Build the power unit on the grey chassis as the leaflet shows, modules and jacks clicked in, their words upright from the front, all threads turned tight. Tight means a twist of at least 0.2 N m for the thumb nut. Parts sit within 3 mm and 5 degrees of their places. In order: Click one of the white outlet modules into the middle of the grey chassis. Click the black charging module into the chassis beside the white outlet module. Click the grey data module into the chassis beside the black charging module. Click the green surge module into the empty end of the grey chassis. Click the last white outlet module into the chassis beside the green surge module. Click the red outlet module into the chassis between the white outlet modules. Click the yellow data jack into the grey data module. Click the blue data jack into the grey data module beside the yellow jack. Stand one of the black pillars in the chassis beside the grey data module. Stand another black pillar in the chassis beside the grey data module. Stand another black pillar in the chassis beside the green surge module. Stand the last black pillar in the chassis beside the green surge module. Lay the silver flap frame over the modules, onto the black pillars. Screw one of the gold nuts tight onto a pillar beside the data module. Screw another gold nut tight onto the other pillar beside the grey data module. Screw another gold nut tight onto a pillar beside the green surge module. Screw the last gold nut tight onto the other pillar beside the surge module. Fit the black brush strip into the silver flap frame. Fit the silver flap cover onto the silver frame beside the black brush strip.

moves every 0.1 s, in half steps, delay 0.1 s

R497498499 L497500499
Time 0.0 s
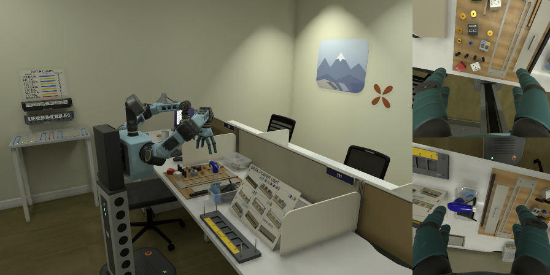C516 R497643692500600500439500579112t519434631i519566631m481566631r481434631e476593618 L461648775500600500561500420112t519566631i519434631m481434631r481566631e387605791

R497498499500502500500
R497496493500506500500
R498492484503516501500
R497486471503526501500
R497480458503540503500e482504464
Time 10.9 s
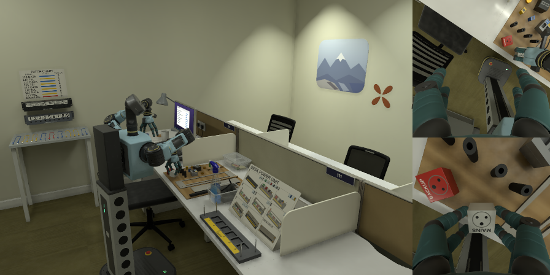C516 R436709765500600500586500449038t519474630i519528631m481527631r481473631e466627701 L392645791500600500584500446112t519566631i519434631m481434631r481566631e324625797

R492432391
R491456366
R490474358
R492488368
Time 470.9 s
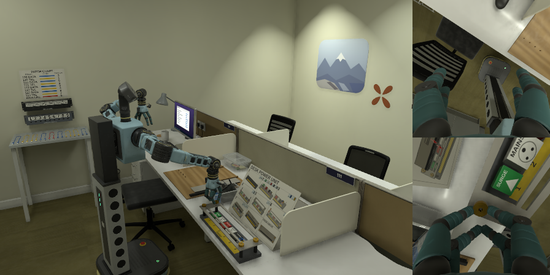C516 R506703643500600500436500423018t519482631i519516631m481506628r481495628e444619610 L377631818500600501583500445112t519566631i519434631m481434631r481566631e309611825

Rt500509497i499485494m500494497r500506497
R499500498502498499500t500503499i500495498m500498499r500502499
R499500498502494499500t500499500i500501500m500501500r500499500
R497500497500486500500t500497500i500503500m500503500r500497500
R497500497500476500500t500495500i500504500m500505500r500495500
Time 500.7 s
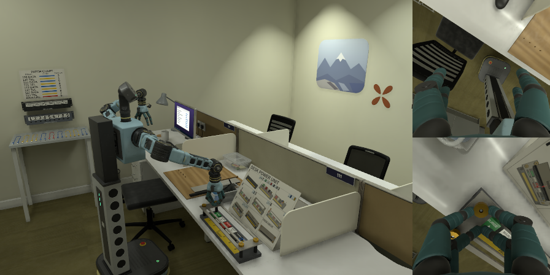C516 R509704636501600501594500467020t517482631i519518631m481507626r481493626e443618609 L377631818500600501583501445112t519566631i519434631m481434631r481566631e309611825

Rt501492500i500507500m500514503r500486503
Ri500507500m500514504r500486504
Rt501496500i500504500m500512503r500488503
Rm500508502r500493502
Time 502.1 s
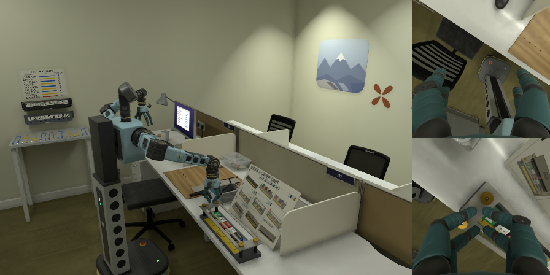C516 R503697633501600500594499465000t518489627i519505624m481507625r481494625e438615607 L377631818500600501583501445112t519566631i519434631m481434631r481566631e309611825

R428504464
R447516473
R468516484
hold
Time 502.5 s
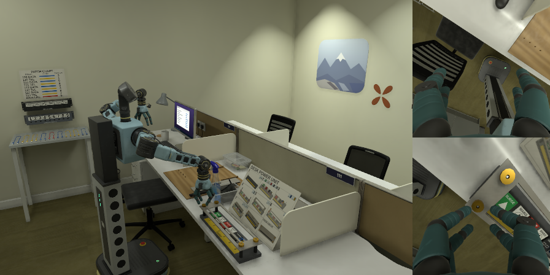C516 R493697628501600500594499465031t518476631i519523631m481523631r481477631e427611604 L377631818500600501583500445112t519566631i519434631m481434631r481566631e309611825

hold
R497502499
hold
hold
R494512502498514501500e502508499
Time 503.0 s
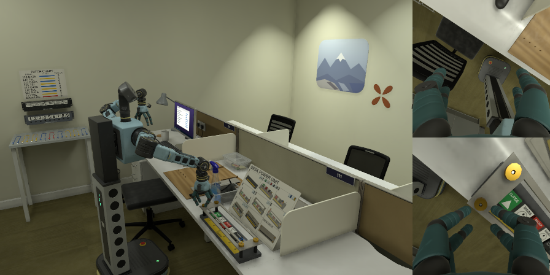C516 R492698627500600500594500465032t518476631i519524631m481524631r481477631e426611604 L377631818500600501583500445112t519566631i519434631m481434631r481566631e309611825

R493522505500528500500
R491530505500538500500
R495530504500538500500
R496522501500528500500
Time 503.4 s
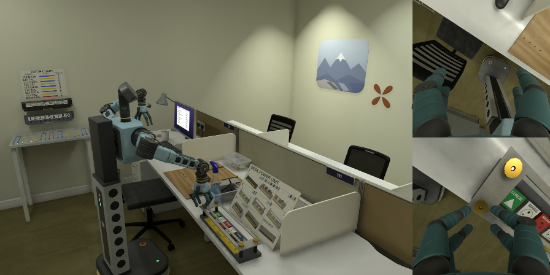C516 R491701628500600500588500452032t518476631i519524631m481524631r481477631e427612604 L377631818500600501583500445112t519566631i519434631m481434631r481566631e309611825

R498512501
hold
hold
hold
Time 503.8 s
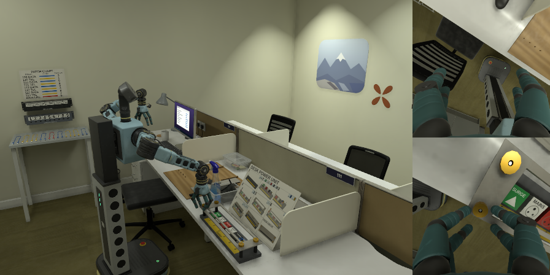C516 R491703628500600500583500444032t518476631i519524631m481524631r481477631e428612604 L377631818500600501583500445112t519566631i519434631m481434631r481566631e309611825

R498500501t500507500i500494500m500494500r500506500
R498500501500502500500t500513500i500488500m500488500r500512500
Rm500488500
Rt500510496i500485494m500486495r500514495
Rt500519489i500469483m500475485r500525485
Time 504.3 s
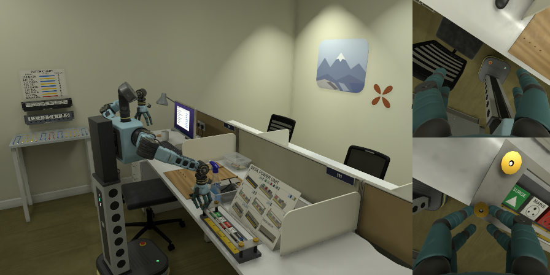C516 R490703628500600500583500444021t518482633i519519632m481515631r481485631e428612604 L377631818500600501583500445112t519566631i519434631m481434631r481566631e309611825

Rt500525485i500461474m500469478r500531478
Rt500526485m500475482r500524482
Rt500530484i500460473m500473481r500527481
Ri500460474
Rt500529485
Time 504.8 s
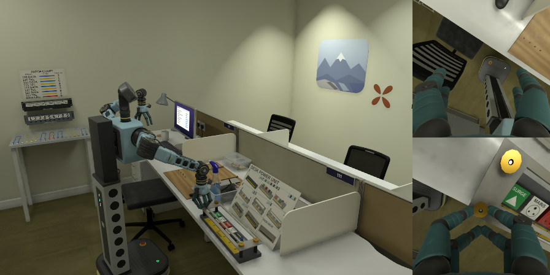C516 R490704628500600500582500443018t518482630i519516631m481505626r481495626e428612604 L377631818500600501583500445112t519566631i519434631m481434631r481566631e309611825

R498498501500502500500
R499498503500512500500
R497498503500522500500
R495500504500532500500
R495500504500534500500
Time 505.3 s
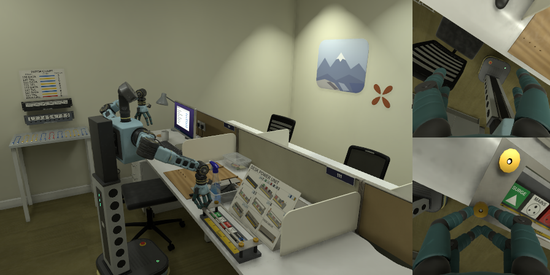C516 R490704628500600499580500440018t518482630i519516631m481505626r481495626e428612604 L377631818500600501583500445112t519566631i519434631m481434631r481566631e309611825

R495498504500526500500
hold
hold
hold
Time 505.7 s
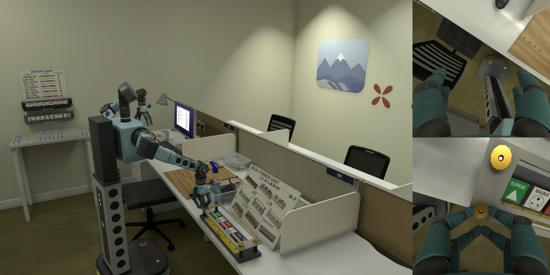C516 R490704629500600499570500428017t518483630i519516631m481505626r481495626e428612604 L377631818500600501583501445112t519566631i519434631m481434631r481566631e309611825

hold
R496500501502516499500
R494500502502528499500
R494498502500528500500
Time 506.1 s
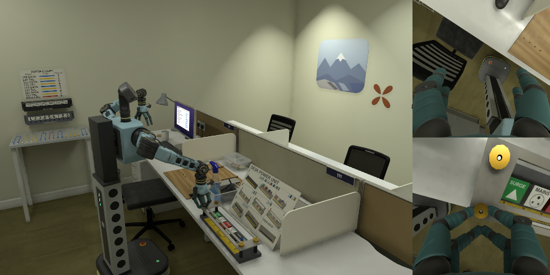C516 R490704629500600500567500426017t517483630i519516631m481505626r481495626e428612604 L377631818500600501583501445112t519566631i519434631m481434631r481566631e309611825

hold
hold
hold
Ri499460473
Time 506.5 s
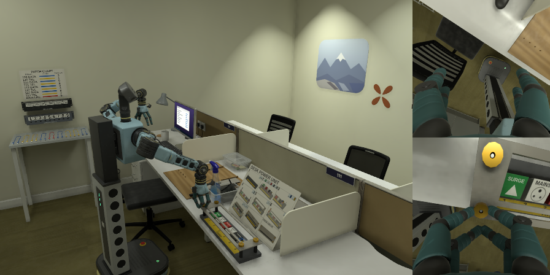C516 R490704629500600499560500420017t517483630i519516631m481505626r481495626e428611604 L377631818500600501583501445112t519566631i519434631m481434631r481566631e309611825

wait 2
R496500500502508499500
R496500500502516499500
hold
R496498500
hold
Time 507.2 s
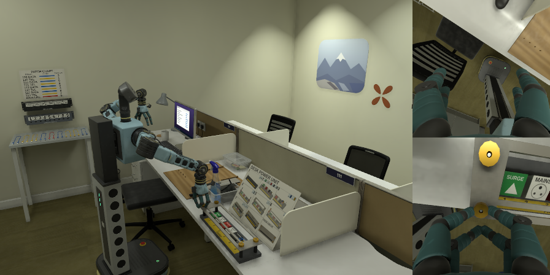C516 R489704629500600500555500416017t517483630i519516631m481505626r481495626e427611604 L377631818500600501583500445112t519566631i519434631m481434631r481566631e309611825

Rt502528486i499460473
Ri499460473
Ri499460472
Ri499459472
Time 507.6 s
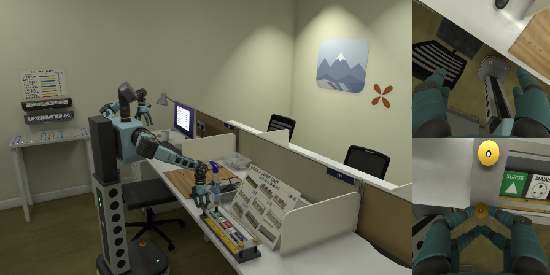C516 R489704629500600500554500416017t518484630i519516631m481505626r481495626e427611604 L377631818500600501583501445112t519566631i519434631m481434631r481566631e309611825

Ri499459472
R498498501500506500500i499459472
R497498503500514500500i499459472e497504499
R497498503500518500500i499459472
Ri499459472
Ri499459472
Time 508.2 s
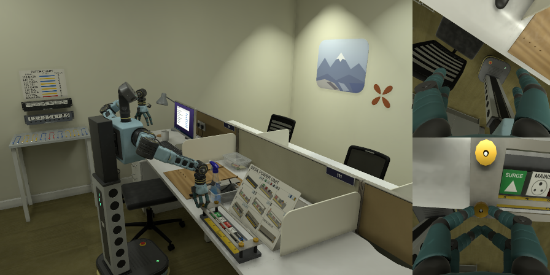C516 R489704630500600500550500413017t518484630i519516631m481505626r481495626e427612604 L377631818500600501583501445112t519566631i519434631m481434631r481566631e309611825

Ri499459472
Ri499459472
Ri499459472
Rt501527486i499459472
Rt500515494i499477489m500486492r500514492
Rt500501500i500501500m500499500r500499500
Rt500498500i500502500m500502500r500498500
Rt501496500i500504500m500504500r500496500
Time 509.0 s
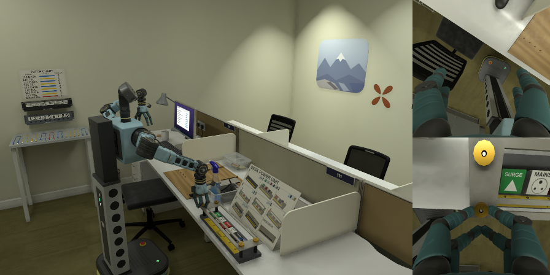C516 R489704630500600500548500412018t518483630i519518631m481506627r481494627e427612604 L377631818500600501583501445112t519566631i519434631m481434631r481566631e309611825

Rt501492500i500506500m500511502r500489502
Rt501491501i500507500m500513503r500487503
Rt500496500i500504500m500513503r500487503
Rt500499500m500510502r500491502
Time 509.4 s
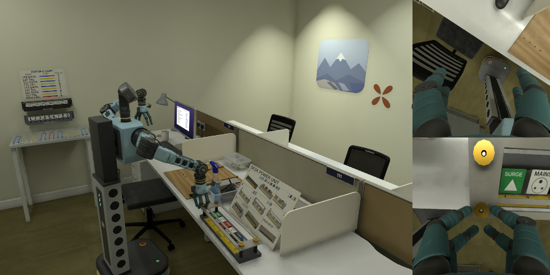C516 R489704630500600500547500412032t519476631i519524631m481514628r481486628e427612604 L377631818500600501583500445112t519566631i519434631m481434631r481566631e309611825

Rt500501500r500494501
Rm500504501r500496501
hold
hold
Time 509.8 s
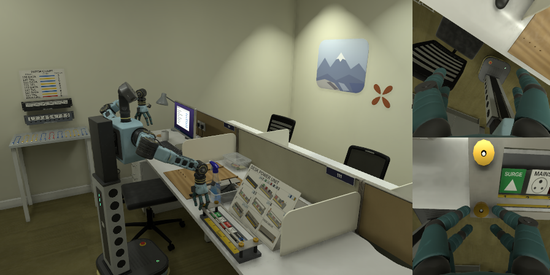C516 R489704630500600500547500412034t519475631i519525631m481524631r481476631e427612604 L377631818500600501583500445112t519566631i519434631m481434631r481566631e309611825

R497496499
R497488499
R497480499
R500472500
R500474500
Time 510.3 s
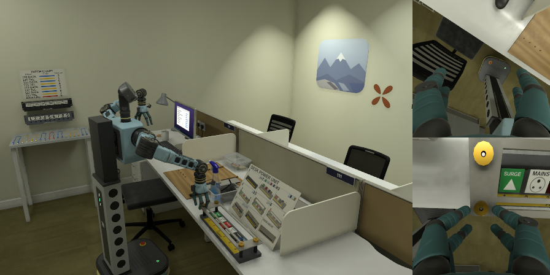C516 R489702630500600500547500412034t519475631i519525631m481525631r481476631e426611604 L377631818500600501583501445112t519566631i519434631m481434631r481566631e309611825

hold
hold
hold
hold
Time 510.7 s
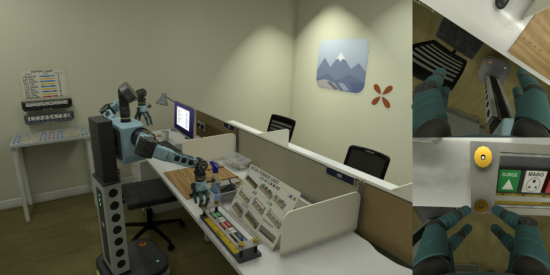C516 R489699630500600500547500412034t519475631i519525631m481525631r481476631e425611604 L377631818500600501583500445112t519566631i519434631m481434631r481566631e309611825

R488488509t500504500i500495500m500496500r500504500
R476478522
R456472547t500504500i500495500m500496500r500504500
R442472572500502500500i500496499m500496499r500504499e475492497
R430480596t500511496i500482494m500482494r500518494e484496498
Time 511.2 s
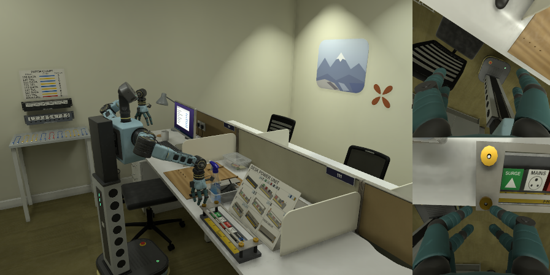C516 R486697633500600500547500412026t519479631i519521631m481521631r481479631e423610604 L377631818500600501583501445112t519566631i519434631m481434631r481566631e309611825

R426488612501504502500t500504499i500493498m500493498r500507498
R430498624t500512496i500482493m500482493r500517493
R437504632501504502500t500496502i500508503m500508503r500492503
R451512639
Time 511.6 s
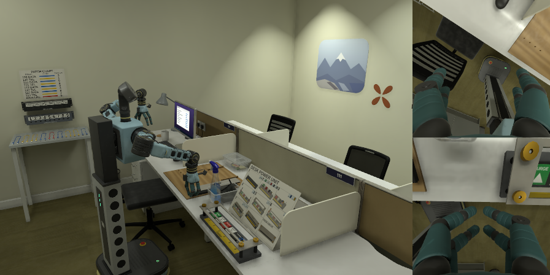C516 R476694648500600499546499411007t519486629i519510628m481510627r481490627e422609604 L377631818500600501583501445112t519566631i519434631m481434631r481566631e309611825

R462516641503504501500
R474522643
R487526644
R507532639502502499500
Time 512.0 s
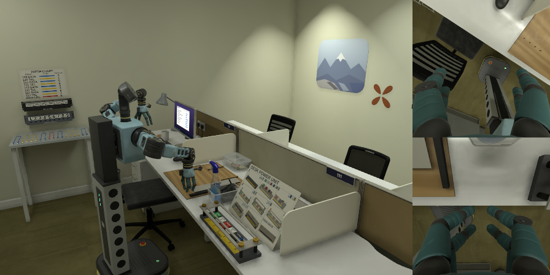C516 R470697670499600499544500410020t519482631i519518631m481518631r481482631e438614607 L377631818500600501583501445112t519566631i519434631m481434631r481566631e309611825

R526538629
R544540607502502499500
R553540582
R552532557
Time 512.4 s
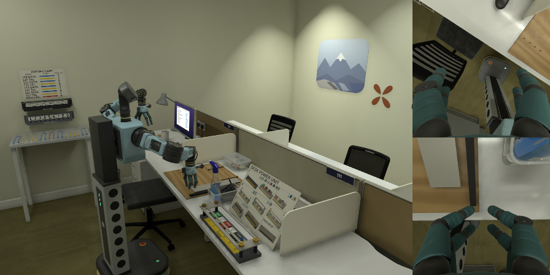C516 R473702691499600499544500410021t519482631i519518631m481519631r481482631e458624619 L377631818500600501583500445112t519566631i519434631m481434631r481566631e309611825

R546526536
R531516518
hold
R505502502
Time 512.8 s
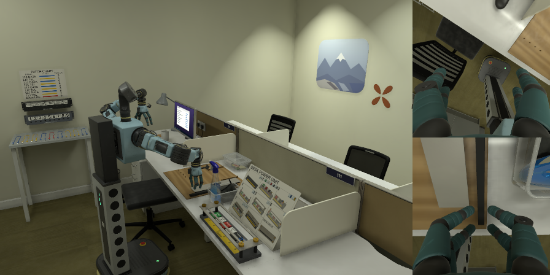C516 R480707698499600500543500410021t519482631i519518631m481519631r481481631e465629627 L377631818500600501583500445112t519566631i519434631m481434631r481566631e309611825

hold
hold
R499514498
R501530497
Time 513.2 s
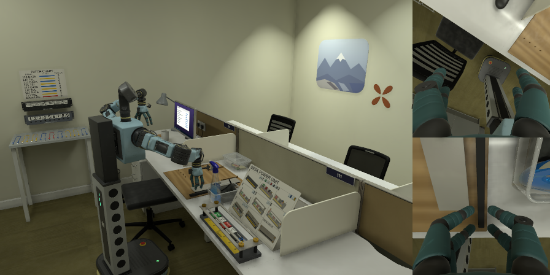C516 R481707699500600500543500410021t519482631i519518631m481519631r481481631e465630627 L377631818500600501583500445112t519566631i519434631m481434631r481566631e309611825

R501548497
R501554497501500497500
R499550498
R499540498e507508512
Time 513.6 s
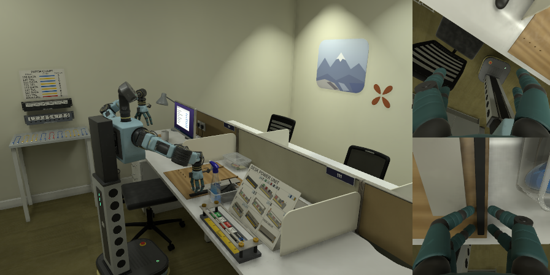C516 R481714699500600500543500410021t519482631i519518631m481519631r481481631e466631629 L377631818500600501583500445112t519566631i519434631m481434631r481566631e309611825

R499524498
hold
hold
hold
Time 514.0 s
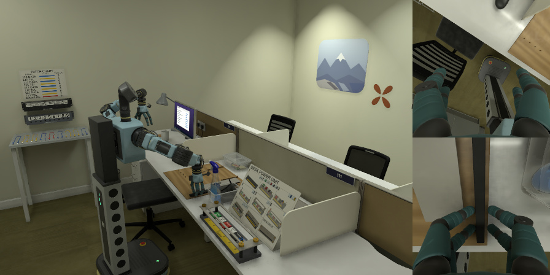C516 R481718698500600500543500410021t519482631i519518631m481519631r481481631e466632630 L377631818500600501583500445112t519566631i519434631m481434631r481566631e309611825

R498500501
hold
Rt500504500i500495500m500496500r500504500
hold
Rt500504500i500495500m500496500r500504500
Rt500504500i500495500m500496500r500504500
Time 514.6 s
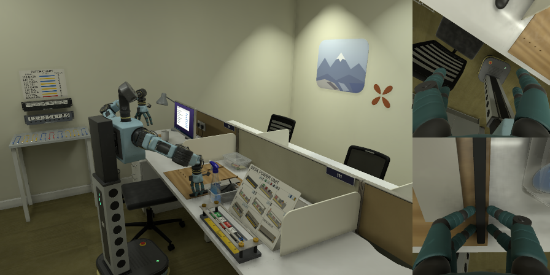C516 R481719699501600501543500410015t519484631i519516631m481516631r481484631e467632630 L377631818500600501583500445112t519566631i519434631m481434631r481566631e309611825

Rt500499500i500500499m500496500r500504500
Rt500505498i500491496m500492497r500508497
R499500498t500516493i500475487m500477488r500523488
Rt500525486i500463476m500464476r500536476
Rt500526485i500461473m500462473r500538473
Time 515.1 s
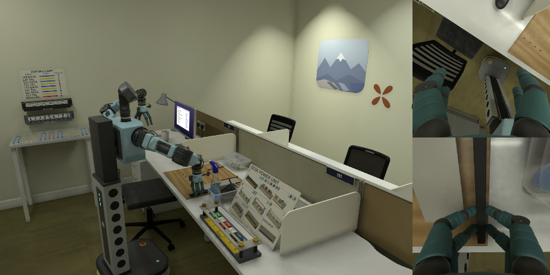C516 R481719699500600500543500410011t519486630i519513630m481513631r481486631e467632630 L377631818500600501583500445112t519566631i519434631m481434631r481566631e309611825

hold
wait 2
R499492498
R499484498
R497470499
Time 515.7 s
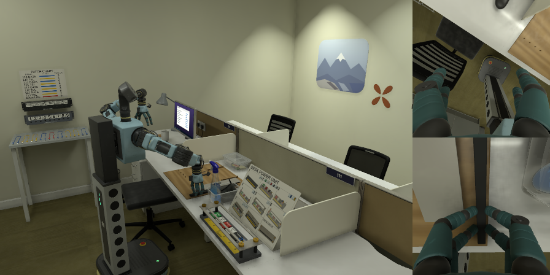C516 R481719699500600500543500410009t519487630i519513630m481513630r481487630e467632630 L377631818500600501583500445112t519566631i519434631m481434631r481566631e309611825

R495458498
R490448495
R486446492
R487458494
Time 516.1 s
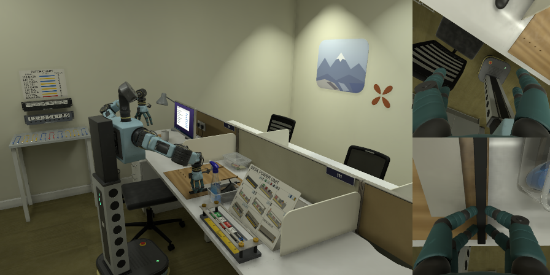C516 R481713698501600501543500410009t519487630i519513630m481513630r481487630e466630628 L377631818500600501583500445112t519566631i519434631m481434631r481566631e309611825

hold
hold
hold
hold
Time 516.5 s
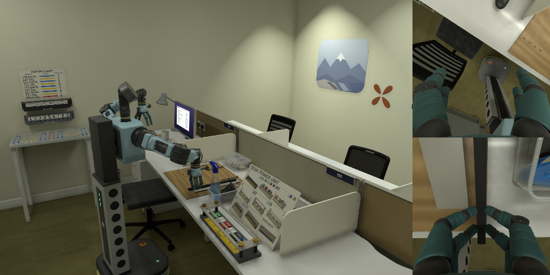C516 R480708698501600501543500410009t519487630i519513630m481513630r481487630e464629626 L377631818500600501583500445112t519566631i519434631m481434631r481566631e309611825

hold
R487486490500496500500
R479472478500488500500
R471454458500470500500
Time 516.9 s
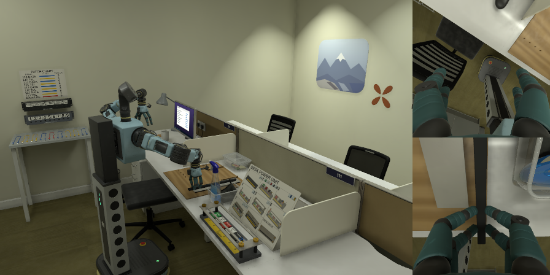C516 R479707697500600500544500410009t519487630i519513630m481513630r481487630e464629626 L377631818500600501583500445112t519566631i519434631m481434631r481566631e309611825

R469446441500452500500
R477450430500438500500
R488458425500430500500
R501466425500426500500
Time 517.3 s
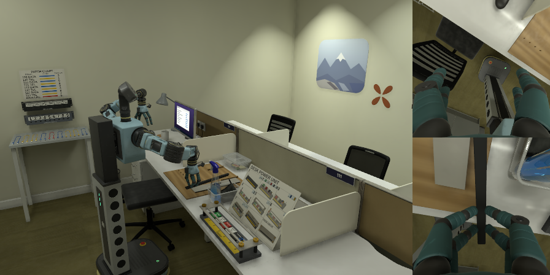C516 R475700689500600501564500424009t519487630i519513630m481513630r481488630e457624619 L377631818500600501583500445112t519566631i519434631m481434631r481566631e309611825

R508472426500426500500
R512474427500426500500e437476464
R514476430499426498500
R516478431499426498500
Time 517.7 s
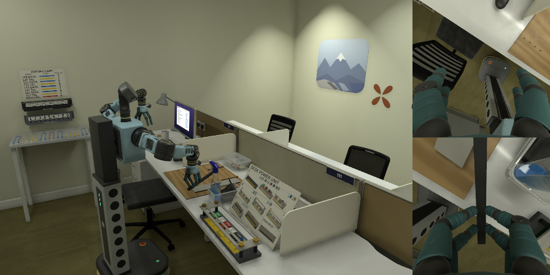C516 R476695677500600501589500455009t519487630i519513630m481513630r481488630e447618611 L377631818500600501583500445112t519566631i519434631m481434631r481566631e309611825

R516478431499426498500
R520480430498426501500
R524480429498426501500
R529482425500426500500
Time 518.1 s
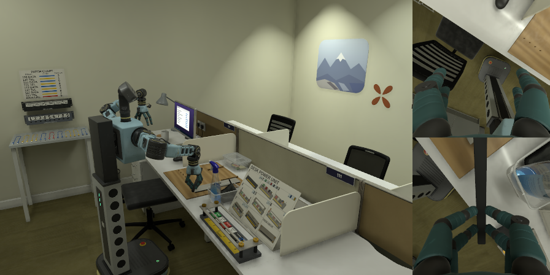C516 R479692667500600501600500493009t519488630i519513630m481513630r481488630e437614607 L377631818500600501583500445112t519566631i519434631m481434631r481566631e309611825

R533484419500426500500e456490487
R542486404500432500500e459494488
R553488387499442498500
R566490371499460498500
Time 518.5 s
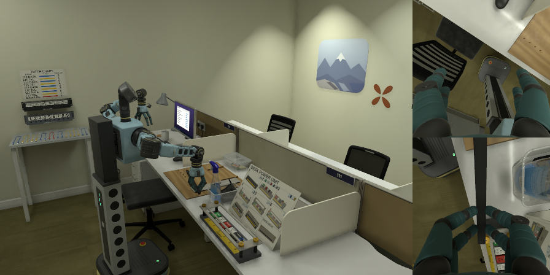C516 R484690654500600501595500531009t519488630i519513630m481513630r481488630e431612605 L377631818500600501583500445112t519566631i519434631m481434631r481566631e309611825

R576494359
R584496352
R588498350e523514504
R588500352e535518508
